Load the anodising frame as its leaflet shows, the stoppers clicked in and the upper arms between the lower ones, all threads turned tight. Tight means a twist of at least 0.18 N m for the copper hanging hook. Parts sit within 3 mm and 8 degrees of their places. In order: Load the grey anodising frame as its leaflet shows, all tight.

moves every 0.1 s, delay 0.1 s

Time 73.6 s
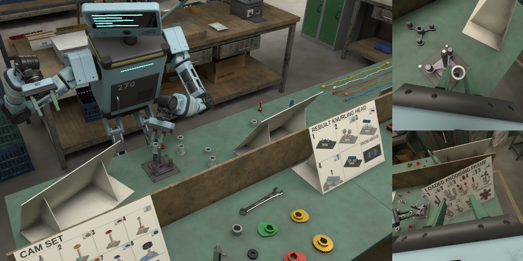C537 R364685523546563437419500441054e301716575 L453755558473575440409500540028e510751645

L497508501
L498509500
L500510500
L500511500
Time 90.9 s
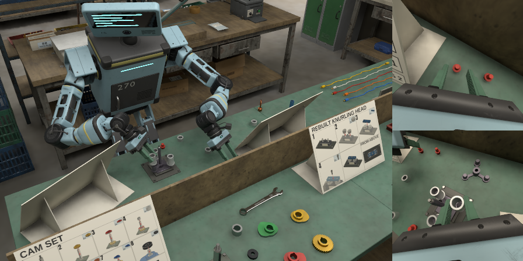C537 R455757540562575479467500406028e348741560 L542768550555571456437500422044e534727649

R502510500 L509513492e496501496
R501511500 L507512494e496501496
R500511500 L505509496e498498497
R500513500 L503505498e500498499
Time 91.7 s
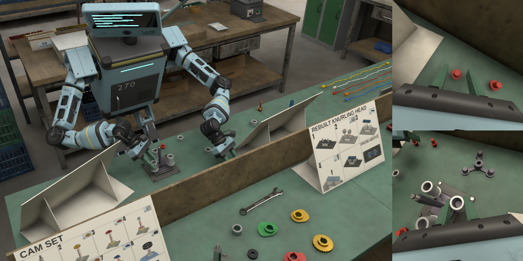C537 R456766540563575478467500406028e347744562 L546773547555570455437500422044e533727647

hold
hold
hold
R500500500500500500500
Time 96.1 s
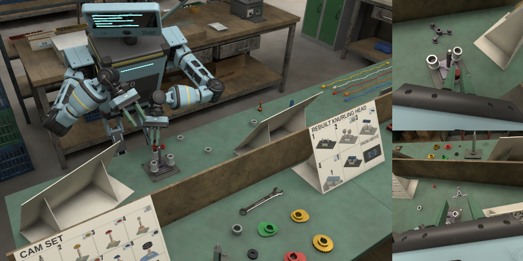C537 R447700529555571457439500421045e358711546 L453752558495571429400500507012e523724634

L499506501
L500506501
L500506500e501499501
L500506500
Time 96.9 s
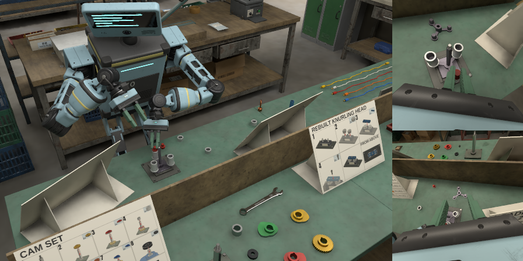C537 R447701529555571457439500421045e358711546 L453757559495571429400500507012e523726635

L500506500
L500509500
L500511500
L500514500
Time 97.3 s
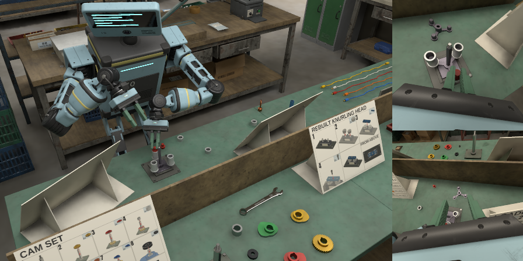C537 R447700529555571457439500421045e358711546 L453757559495569428400500507012e523727635

L500516500
L500518500
L500501499501500500500
L501501499502500500500
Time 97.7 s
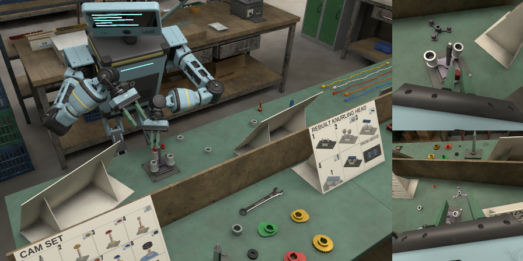C537 R447701529555571457439500421045e358711546 L452757559495569427400500507013e523728636

hold
hold
L500501499
hold
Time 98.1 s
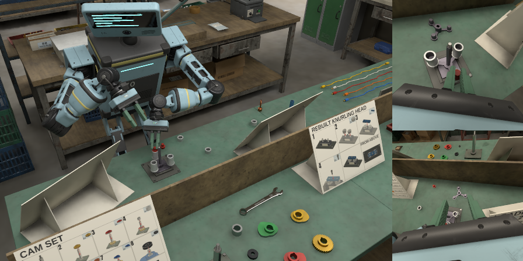C537 R447700529555571457439500421045e358711546 L453757559495570428400500507012e523727636

L500501500502500500530
hold
R500501500
hold
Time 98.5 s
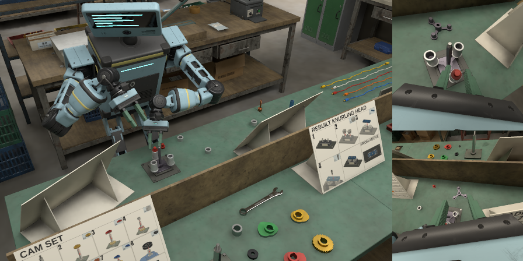C537 R447701529555571457439500421045e358711546 L453757559495571430400500507042e522727635

L500497501
L500490504
L505482506
L519476506
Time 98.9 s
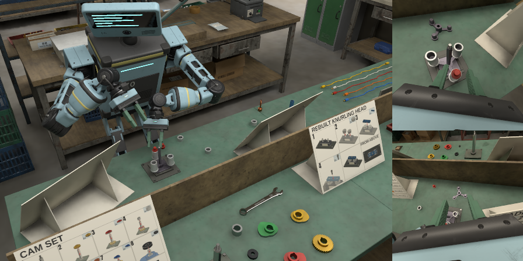C537 R447701529555571457439500421045e358711546 L453753560495571429400500507042e524725635

L535477503500499500500
L547485497500498500500e528483523
L553494492
L555500488501499500500
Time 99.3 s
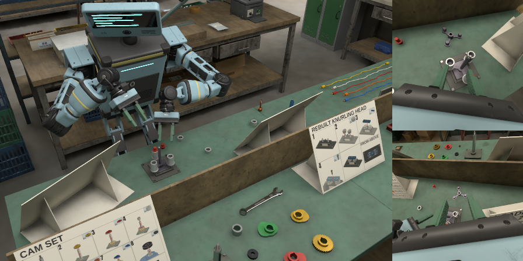C537 R447701529555571457439500421045e358711546 L472746559496571429400500505042e535719644

L555505487501498500500
L554507486
L553509485500498500500
L553511484e509495513
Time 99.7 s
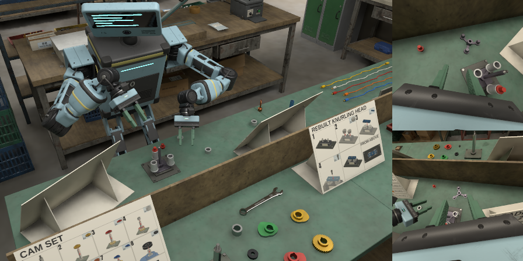C537 R447701529555571457439500421045e358711546 L495749553498571430400500503042e541717654

L552513482500498500500
L551516481
L548519480500499500500
L544522478501498500500
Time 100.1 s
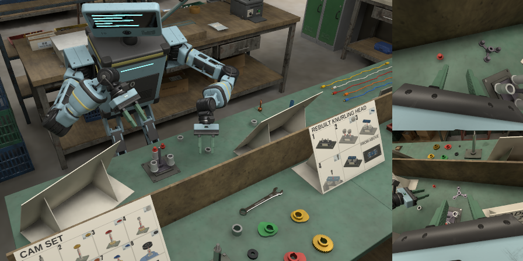C537 R447701529555571457439500421045e358711546 L517756544500572430400500501042e542717656

L537524477
L524524479500499500500
L511521484
L503512491
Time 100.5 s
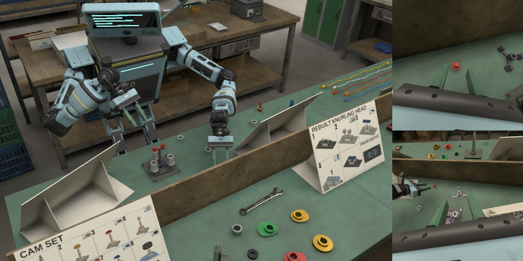C537 R447701529555571457439500421045e358711546 L528765535500572431400500499042e538720650

L500504496
hold
hold
hold
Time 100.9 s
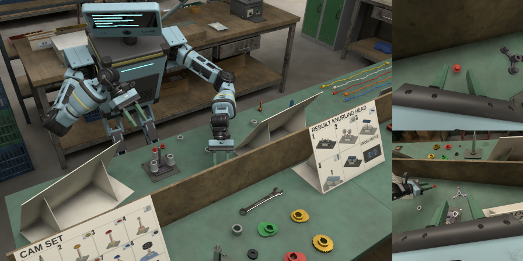C537 R447701529555571457439500421045e358711546 L528766534501572430400500499042e537720649

L500505496
L499510492
L498513489
L499513489
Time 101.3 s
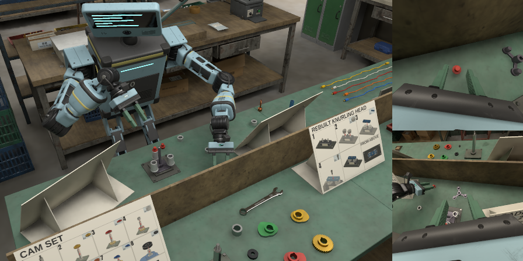C537 R447701529555571457439500421045e358711546 L528770531501572431400500499042e535722646

L500512491
L500509493
L500505496
hold
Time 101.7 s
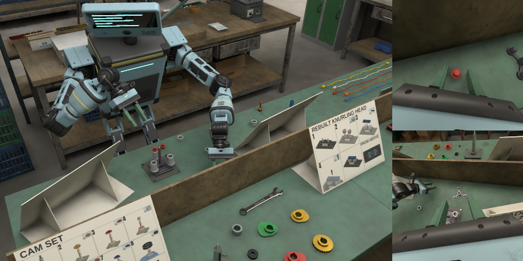C537 R447701529555571457439500421045e358711546 L527774528501572431400500499042e532723643

hold
hold
L500500500500499500460
L500500500500499500460
L500500500500500500465
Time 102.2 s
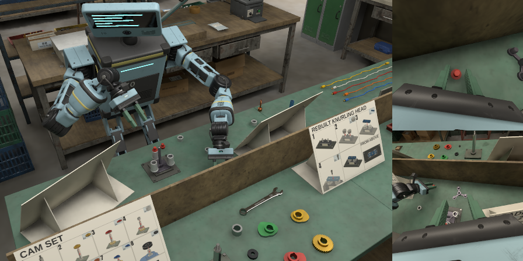C537 R447701529555571457439500421045e358711546 L528774528501572431400500498021e532723643

hold
hold
hold
L500495500
L500488500e503491500
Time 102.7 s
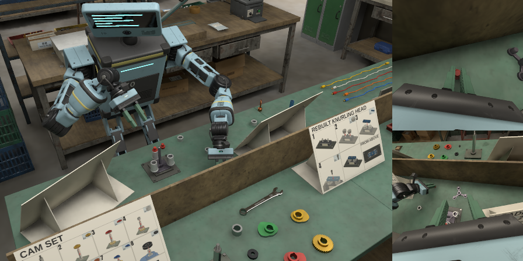C537 R447701529555571457439500421045e358711546 L528773528501572431400500498012e532723643

L495477501500502500500
L485467504500505500500
L474464508500506500500
L465465511500507500500
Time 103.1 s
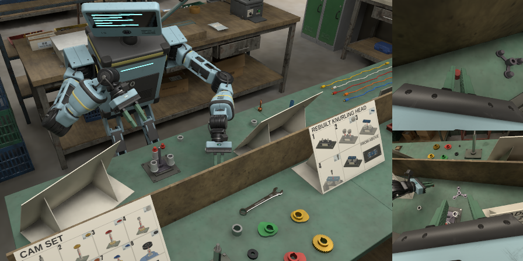C537 R447701529555571457439500421045e358711546 L522760530498572430400500504013e535717645

L458470514500507500500
L455474515501508500500
L453478515501508500500
L451481516500508500500
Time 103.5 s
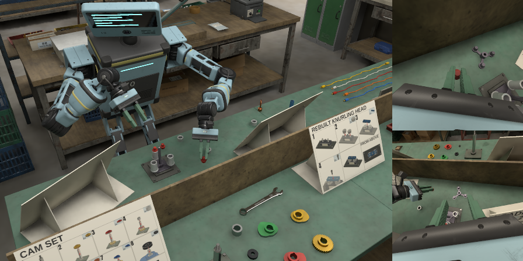C537 R447701529555571457439500421045e358711546 L503749537490572431401501515013e538714646

L449486517500507501500e499495496
L449489517500507501500e497495493
L450496517500507500500
L452504516500507500500
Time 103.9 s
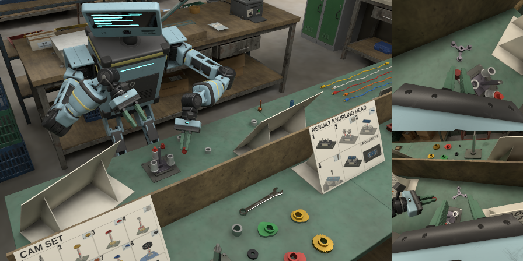C537 R447701529555571457439500421045e358711546 L482744544483572432403501525013e536712644

L461514513501507500500
L477520508500505500500
L491519503500503500500
L497511501
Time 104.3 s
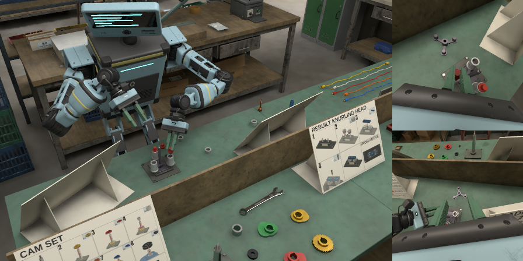C537 R447701529555571457439500421045e358711546 L470751548478572434405501532013e534717642

L499504500
hold
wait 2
L501501500
L500503500
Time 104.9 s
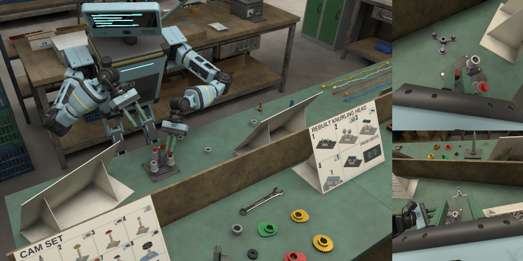C537 R447701529555571457439500421045e358711546 L470752548478572434405501532013e534718643

L500506501
L500506501
L500506500
L500506500
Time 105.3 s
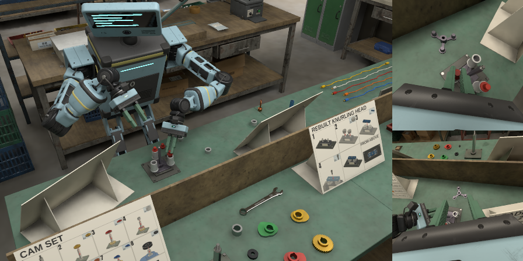C537 R447701529555571457439500421045e358711546 L470754549478572434405501532013e533719643

L500506500
L500506500
L500506500
L500506500
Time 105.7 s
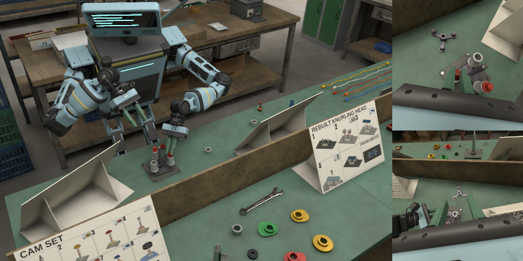C537 R447701529555571457439500421045e358711546 L470757549478572434405501532013e533721643

L500508500
L500511500
L500513500
L500515500
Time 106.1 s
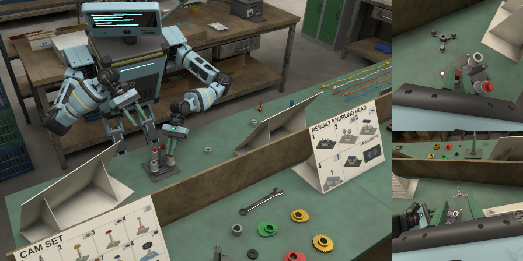C537 R447701529555571457439500421045e358711546 L470757549478571433405501532013e533721644

L500518500
L500520500e498504499
L500501499501500500500e500499499
hold
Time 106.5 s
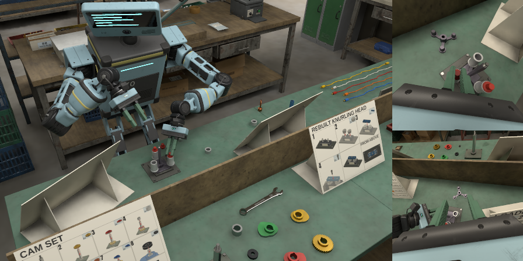C537 R446701530555571457439500421045e358711546 L470757549478570432405501532013e533721644

L500501499502500500500
hold
hold
R500501500
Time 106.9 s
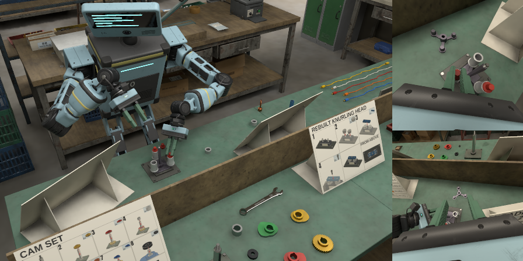C537 R447701529555571457439500421045e358711546 L470757548478571433405501532013e533721644

R500501500500500500496 L500501501502500500535
hold
hold
hold
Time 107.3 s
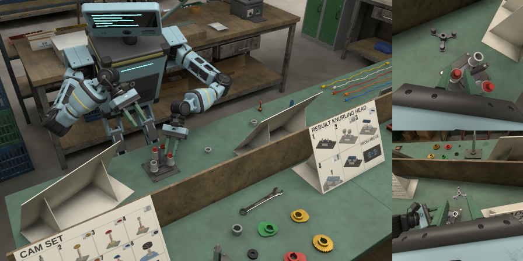C537 R447701529555571457439500421041e358711546 L470757549478572434405500532043e533721644

hold
hold
R501502500 L500498500
R504507505500498500500 L501491503
R508515511500496500500 L505484507
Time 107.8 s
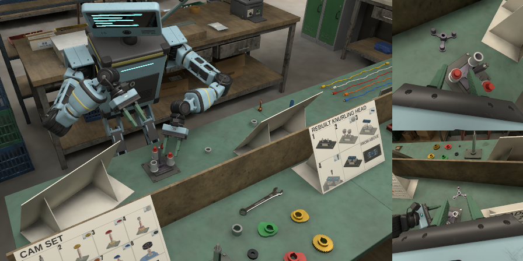C537 R447701529555571457439500421041e358712546 L470757549478572434405500532048e534720644

R512524519500493501500 L519480513500497500500
R514532527501490501500 L533480518500495500500
R514536533501489501500 L542483523500494500500
R510538537500488501500 L546487526500493500500e523488538
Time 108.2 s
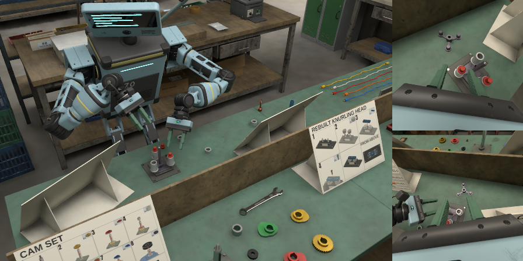C537 R452712539559572464448500414041e358719548 L480748555481572433404500527048e541716653

R506538538500488501500 L547491528500493500500e522488542
R503539538501488501500 L547493529500494499500e519489543
R502539539501488501500 L547495530501494500500e516491545
R501538539500488501500 L547494530500493500500e513490547
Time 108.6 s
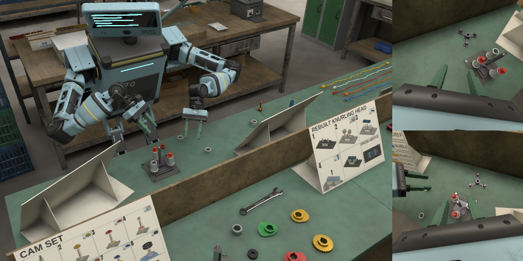C537 R454729555564573475464500407041e355729552 L501744567488572431402501518048e550711672

R499538538500488501500 L546496530500493500500e509490545
R498540538501488501500 L545497531500493500500e507489547
R498540538501488502500 L545497532500493500500
R498540537500488502500 L545498533501494500500
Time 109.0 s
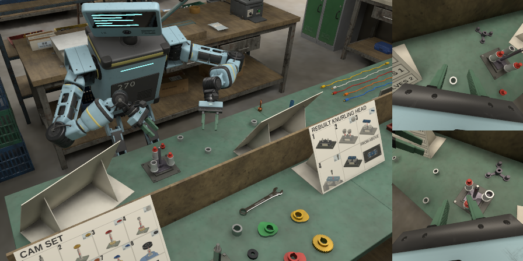C537 R454746572566574487481500402041e351738557 L520743580495572430400501507048e553707692

R500540536500488501500 L545499533501494500500
R501539531501489501500 L545499533500493500500
R504533522501492501500 L545498534500493500500
R506525512500495500500 L544499534500493500500
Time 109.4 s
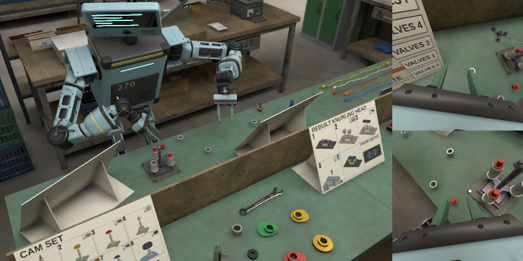C537 R454762586565576499498500400041e349745563 L540742594502572430400500498048e552702711

R505514505500497500500e501508507 L544499534500493500500
R502506501 L543500535500493500500
L542500535500494499500
L543501536500494499500
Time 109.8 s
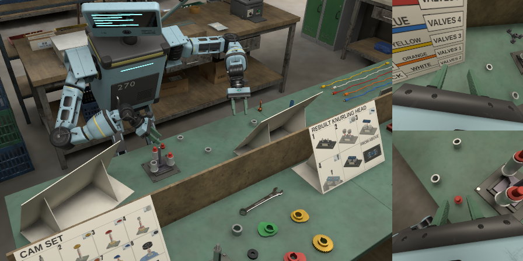C537 R456767588566575501502500400041e350747565 L559742609509572431401500487048e547696725

L542501536500493500500
L542501537500493500500
L542501537500493500500
L542502537500493500500e491495516
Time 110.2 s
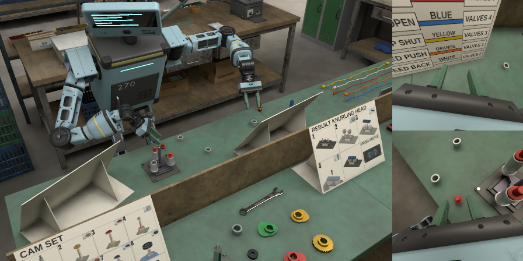C537 R456767588566575501502500400041e350747565 L577742624516572432403501478048e542691735

L541502538501493500500
L541502538500494500500
L540504539500494500500
L540504539500493500500
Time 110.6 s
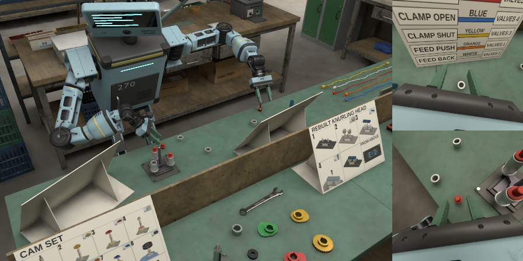C537 R456767588566575501502500400041e350747565 L596743640522572434405501468048e539689739

L540504538500493500500
L540505539500493499500
L539506539500493499500
L538507539500493500500
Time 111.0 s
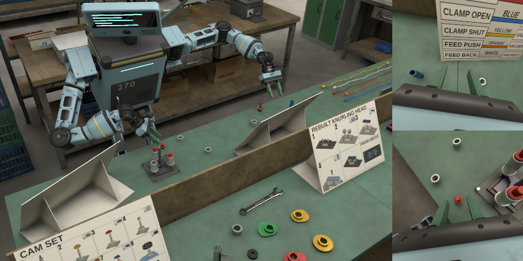C537 R456767588566575501502500400041e350747564 L613745657529571437409501459048e539689740

L537509538500493500500
L535511534500494499500
L528515523501495500500
L519516511501496500500
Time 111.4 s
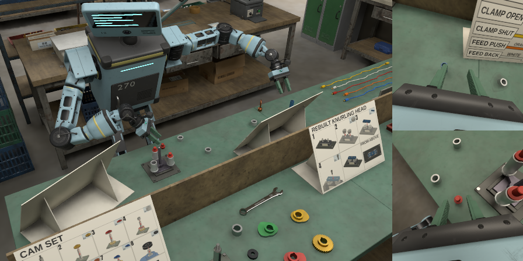C537 R456767588566576501502500400041e350747565 L629749672535571439413501451048e541692736

L509511502
L503504500
L500501500
hold
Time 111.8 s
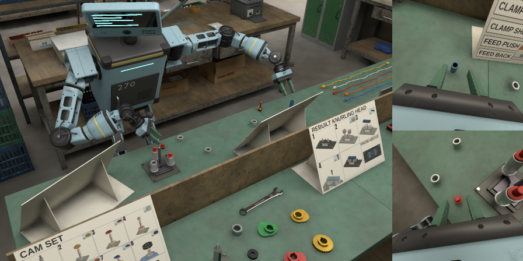C537 R456767588566576501502500400041e350747565 L632753673537572441414501448048e543693734

hold
R501501500
R503505501
R506510503
R509513502
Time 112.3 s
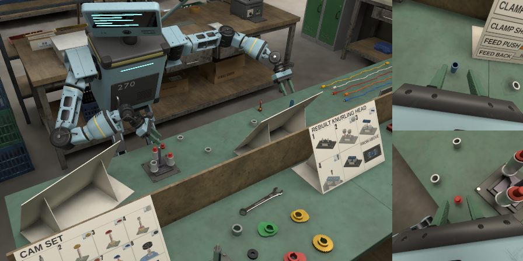C537 R457769588565576501502500400041e351748565 L632753673537572441414501448048e543693734

R509513501
R508512500
R506509500e504499499
R504505500e503497497
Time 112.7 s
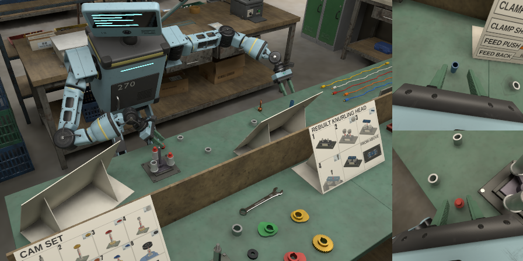C537 R461774589565576501502500400041e353750566 L632753673537572441414501448048e543693734

hold
hold
hold
R500500500500500500460
R500501500500500500460
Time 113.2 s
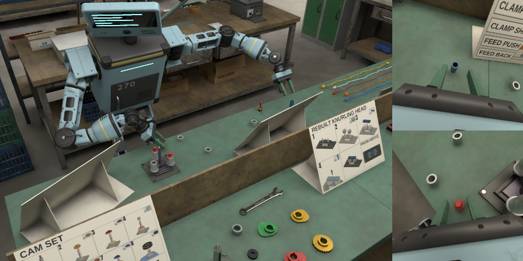C537 R461775589566576501502500400041e353749566 L632753673537572441414501448048e543693734

R500501500500500500465
hold
hold
hold
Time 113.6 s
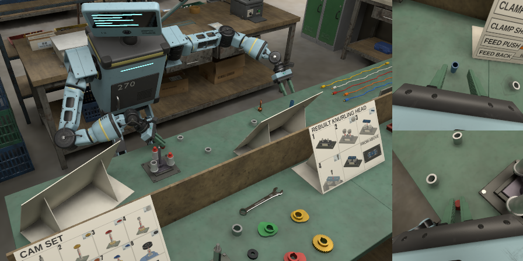C537 R461775589566575501502500400012e353749566 L632753673537572441414501448048e543693734

R499495500
R499487499500501500500
R495478492500503500500
R486471481500506500500
R477468471500509500500
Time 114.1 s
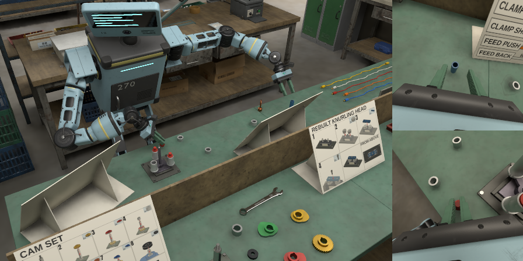C537 R460768586566575499498500400012e352745563 L632753673537572441414501448048e543693734

R472468466500510500500
R472471461500511500500
R473476458500511500500
R482481454500511500500e479483496
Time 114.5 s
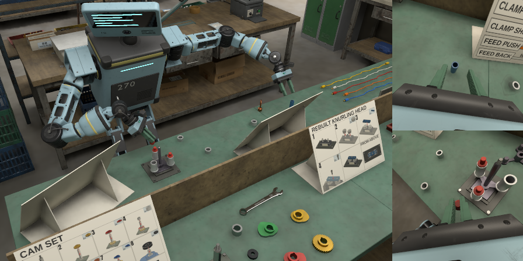C537 R448755571565575489483500401012e339735559 L632753673537572441414501448048e543693734

R495487449500511500500
R511493449500511500500
R524496452499511500500
R527501462499509500500
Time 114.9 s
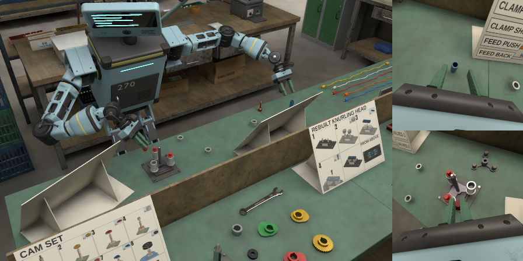C537 R448750550562575479467501405012e342732556 L632753673537572441414501448048e543693734

R522507475500507500500
R514508486500504500500
R506505495
R502502499
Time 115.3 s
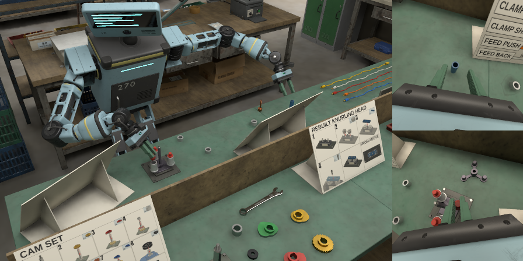C537 R456753540560576474460500409012e349733555 L632753673537572441414501448048e543693734

hold
R500501500
hold
hold
R500501501
